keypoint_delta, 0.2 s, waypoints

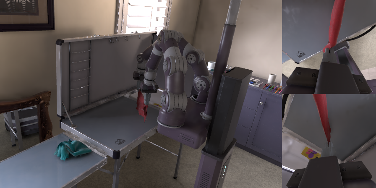R 56 623 1627, 1 100 -1, -98 1 -22, 2. L 103 620 1406, 0 100 0, 97 0 23, 2. Base. Camera 1580, 4 37 93, 99 -11 0

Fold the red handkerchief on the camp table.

R502499505503501504494500499 L515500509505501504497501499 B500500500
